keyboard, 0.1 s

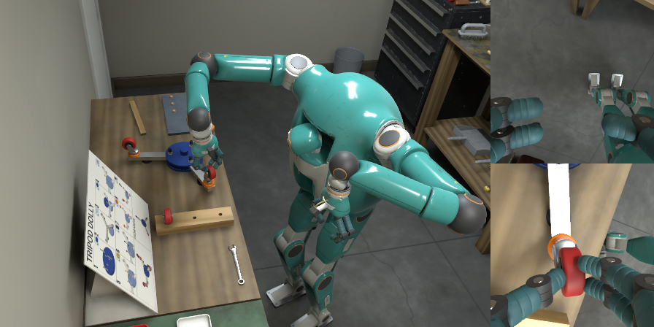R -68 1066 1197, 12 97 21, 80 -22 55, 11, tips 0 -13 143, 12 13 145, -12 16 146. L 275 979 857, 0 100 1, -54 0 84, 46, tips 0 32 129, 12 -31 130, -12 -31 130. Base. Camera 1187, 3 66 75, 100 -5 0

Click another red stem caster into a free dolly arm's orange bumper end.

R> f3 x11 L> x1
